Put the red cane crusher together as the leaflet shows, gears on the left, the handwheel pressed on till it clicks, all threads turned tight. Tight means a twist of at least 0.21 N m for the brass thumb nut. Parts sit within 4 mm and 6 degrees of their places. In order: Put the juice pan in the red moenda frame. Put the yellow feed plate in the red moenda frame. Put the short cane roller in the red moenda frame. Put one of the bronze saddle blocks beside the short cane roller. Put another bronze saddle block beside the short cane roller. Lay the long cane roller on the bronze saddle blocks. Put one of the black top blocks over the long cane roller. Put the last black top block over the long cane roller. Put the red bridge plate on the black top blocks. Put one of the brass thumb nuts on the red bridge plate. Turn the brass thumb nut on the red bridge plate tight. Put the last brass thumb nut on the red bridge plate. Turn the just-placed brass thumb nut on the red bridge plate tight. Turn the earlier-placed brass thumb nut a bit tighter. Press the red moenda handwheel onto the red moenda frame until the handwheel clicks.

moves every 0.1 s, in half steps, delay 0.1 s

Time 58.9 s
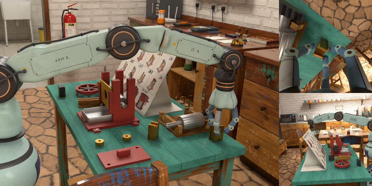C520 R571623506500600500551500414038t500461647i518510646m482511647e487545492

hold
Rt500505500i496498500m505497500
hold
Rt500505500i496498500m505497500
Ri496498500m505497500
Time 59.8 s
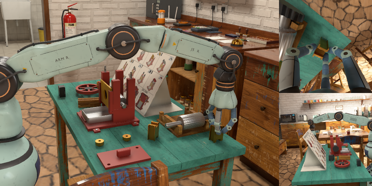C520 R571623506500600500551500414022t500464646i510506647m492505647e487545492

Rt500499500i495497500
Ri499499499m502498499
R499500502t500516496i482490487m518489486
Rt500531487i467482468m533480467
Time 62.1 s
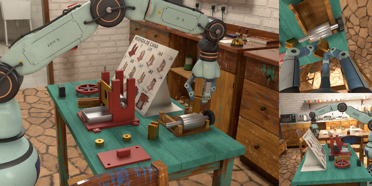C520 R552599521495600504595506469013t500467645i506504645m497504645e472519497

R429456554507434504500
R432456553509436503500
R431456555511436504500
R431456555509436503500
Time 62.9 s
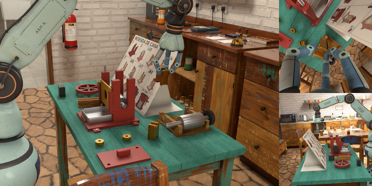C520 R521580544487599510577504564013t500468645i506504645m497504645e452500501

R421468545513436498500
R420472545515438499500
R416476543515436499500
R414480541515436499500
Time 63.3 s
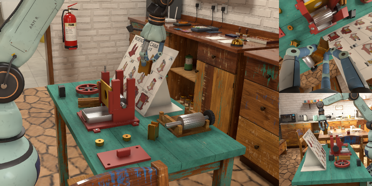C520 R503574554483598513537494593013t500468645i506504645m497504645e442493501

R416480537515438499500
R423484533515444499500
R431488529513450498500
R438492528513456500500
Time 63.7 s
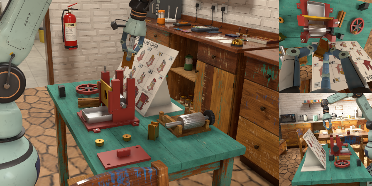C520 R487571561479597516499484599013t500468645i506504645m497504645e435490499

R446498524511462499500
R458506519509468499500
R468512514509472499500
R480516508507478498500
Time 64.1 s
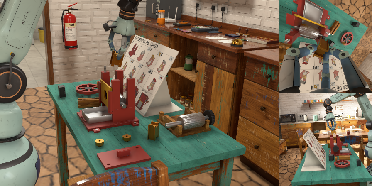C520 R476572566476596517472476593013t500468645i506504645m497504645e430487498

R490516505504486499500
R496510501502494501500
hold
hold
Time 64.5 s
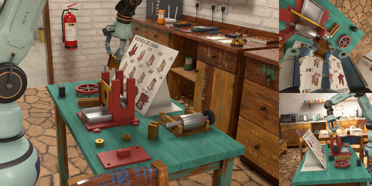C520 R474575567475595518463474589013t500468645i506504645m497504645e430487499

R500498500
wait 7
R500500500
hold
hold
hold
R500508500
R497514501499502502500
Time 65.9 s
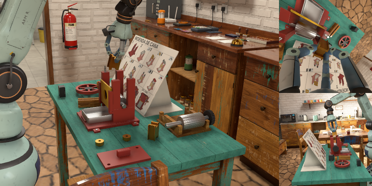C520 R474575567475595518463474589013t500468645i506504645m497504645e430488499

R499512502
R500506500
R504502501
R506500502503500499500
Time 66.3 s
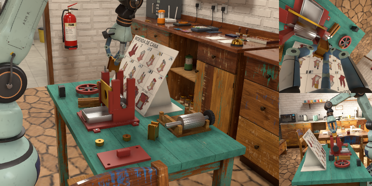C520 R473578567474595518464474590013t500468645i506504645m497504645e431488500

R499500497506500489500
R489500494510500478500
R486498497508500482500
R490498505501500492500
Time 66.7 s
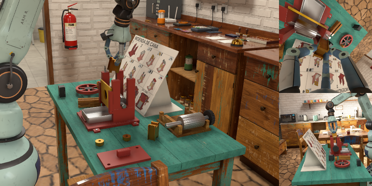C520 R473578567484596522462473588013t500468645i506504645m497504645e426485495

R494504513486500491500
R490508516475500485500
R489510515476500483500
R492512510482500485500
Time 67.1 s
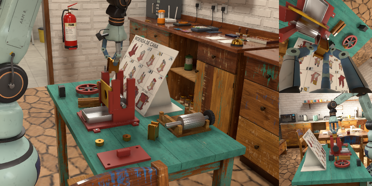C520 R471579569491599513460484590013t500468645i506504645m497504645e426486498

R496518507486500491500
R496526507489500494500
R497536503494500498500
R499544502
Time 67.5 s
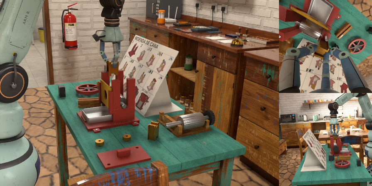C520 R470584570499600501459499591013t500467645i506503645m497503645e427488503

R499548502
R499548502
R500544500
R499540502
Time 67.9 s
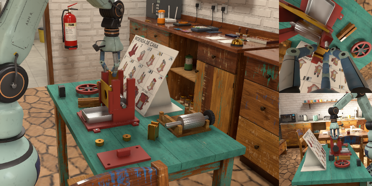C520 R470595570499600501459499591013t500467645i506503645m497503645e430490507

R499534502
R499530502
R499524502
R500518500
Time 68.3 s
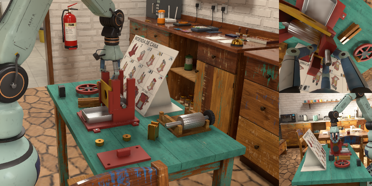C520 R470602570499600501459499591013t500467645i506503645m497503645e431491509

R500512500
R499506502
R499502502
hold
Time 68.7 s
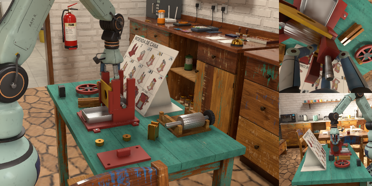C520 R470605570499600501459499591013t500467645i506503645m497503645e432492510

hold
Rt500519493i473484476m528482473
Rt500492500i505503499m497500497
Rt500489500i512507502m488506501
Rt500490499m487507501
R501502498t500497500m487507503
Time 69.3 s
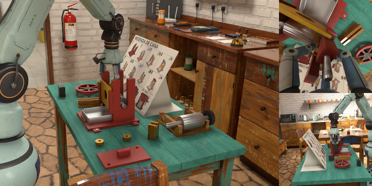C520 R470605571499600501459499591022t500461645i510505644m493504644e432492510

Rt500503501m493504501
hold
Rt500503501m499500500
hold
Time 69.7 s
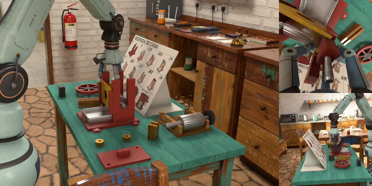C520 R470605571499600501459499591038t500460646i518510647m481511646e432492510

Rm501500500
Rt500500501
hold
R500494500
R500470500
R500442500
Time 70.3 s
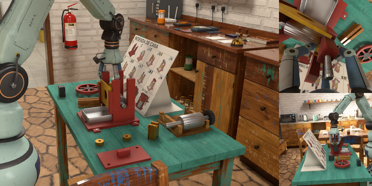C520 R470604571499600501459499591037t500460647i518510647m482511646e432492510

R498418499
R501402496500498500500
R510402482500492500500
R522408465498484499500
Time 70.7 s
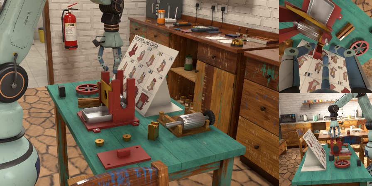C520 R471582569499600502457498590037t500460647i518510647m482511646e426487501

R541438440498478499500
R555468419498476499500
R561488407498474499500
R562498405498474499500
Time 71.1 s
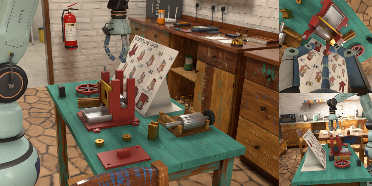C520 R482573553499600501441499581037t500460647i518510647m482511646e424484493

R560510409498474499500
R560526410498474499500
R556544415498476499500
R552562420498476499500
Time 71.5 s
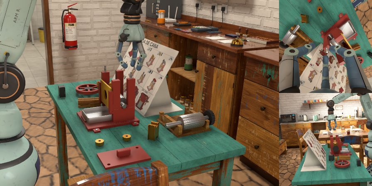C520 R495578533499600501427498568037t500460647i518510647m482511646e426484491

R547576429499474497500
R543582436499474497500
R539584441499474497500
R534582448499476497500
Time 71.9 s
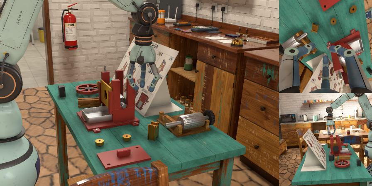C520 R504595519499600501415499553037t500460647i518510647m482511646e435488491

R527574456499480497500
R522564467498484499500
R513552479498488499500
R508538488499492497500
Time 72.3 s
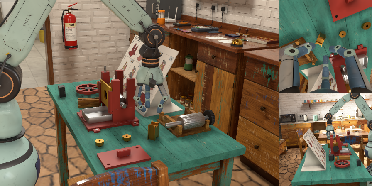C520 R509609511499600500409499541037t500460647i518510647m482511646e444493492

R502520494
R501508498
hold
R500500500500498500500
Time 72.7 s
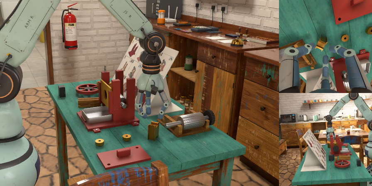C520 R509612510500600500408500540037t500460647i518510647m482511646e445493492

hold
hold
hold
R502514501
R501528503
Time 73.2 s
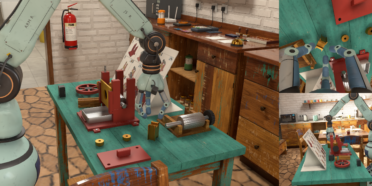C520 R509612510500600500408500539037t500460647i518510647m482511646e445493492

R501532503
R500532500
R502528501
R502524501
